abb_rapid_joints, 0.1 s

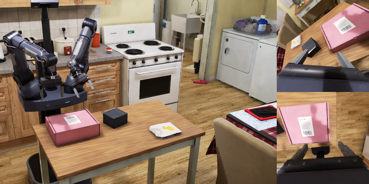R joints -15 31 6 80 -22 77 28, 499 -118 234, -1 0 -100, -1 -100 0, 104. L joints -39 13 -3 143 -105 45 87, 397 121 180, 77 7 -63, -34 -79 -51, 99. Torso joints 537. Base. Camera 2121 -494 943, -79 47 -38, 50 87 3
T_ROB_R: MoveAbsJ [-15.4,30.9,5.9,80.4,-22.2,77.4,28.1], vmax, fine, tool0;
T_ROB_R: g_MoveTo 104.4;
T_ROB_L: MoveAbsJ [-39.2,13.0,-3.0,143.2,-105.3,45.0,86.8], vmax, fine, tool0;
T_ROB_L: g_MoveTo 99.4;
Set_torso [536.8];
Set_base [0.0,0.0,0.0];

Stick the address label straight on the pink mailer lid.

T_ROB_R: MoveAbsJ [-14.6,30.0,5.8,80.5,-22.0,77.8,27.0], vmax, fine, tool0;
T_ROB_R: g_MoveTo 107.4;
T_ROB_L: MoveAbsJ [-37.8,8.7,-4.0,141.8,-99.0,42.0,82.0], vmax, fine, tool0;
T_ROB_L: g_MoveTo 105.4;
Set_base [-0.1,0.0,0.0];
